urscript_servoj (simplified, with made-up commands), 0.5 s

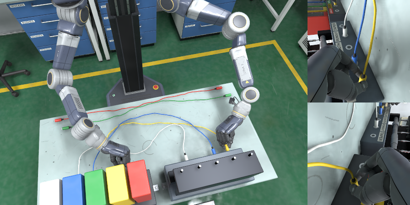R joints 34 49 -58 65 75 -45 -105, 681 -135 46, 76 0 -65, 0 100 0, 1, tips 17 35 124, 16 56 125, 7 45 63, -10 43 56, -22 42 51. L joints 49 78 -109 47 -19 42 29, 685 316 46, 76 0 -65, 0 100 -1, 0, tips 16 -37 124, 16 -58 125, 7 -45 63, -10 -43 56, -22 -42 51. Torso joints 587. Base. Camera 878 -53 943, -46 11 -88, 22 97 0
right: servoj([0.5922, 0.8469, -1.0086, 1.1369, 1.3037, -0.7802, -1.8307])
right: rq_move(252)
right: set_thumb([0.017, 0.035, 0.124])
right: set_index([0.016, 0.056, 0.125])
right: set_middle([0.007, 0.045, 0.063])
right: set_ring([-0.010, 0.043, 0.056])
right: set_little([-0.022, 0.042, 0.051])
left: servoj([0.8594, 1.3657, -1.8943, 0.8237, -0.3335, 0.7302, 0.5077])
left: rq_move(255)
left: set_thumb([0.016, -0.037, 0.124])
left: set_index([0.016, -0.058, 0.125])
left: set_middle([0.007, -0.045, 0.063])
left: set_ring([-0.010, -0.043, 0.056])
left: set_little([-0.022, -0.042, 0.051])
set_torso([0.587])
set_base([0.000, 0.000, 0.0000])

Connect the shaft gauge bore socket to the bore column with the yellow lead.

right: servoj([0.5431, 0.8827, -0.9749, 1.0346, 1.3591, -0.7703, -1.9008])
right: rq_move(254)
right: set_thumb([0.020, 0.070, 0.105])
right: set_index([0.023, 0.023, 0.106])
right: set_ring([-0.010, 0.043, 0.057])
left: servoj([0.7941, 1.3502, -1.8746, 0.7038, -0.3245, 0.7778, 0.4935])
left: set_thumb([0.019, -0.073, 0.105])
left: set_index([0.023, -0.023, 0.105])
left: set_ring([-0.011, -0.044, 0.056])
set_base([0.000, 0.000, -0.0001])
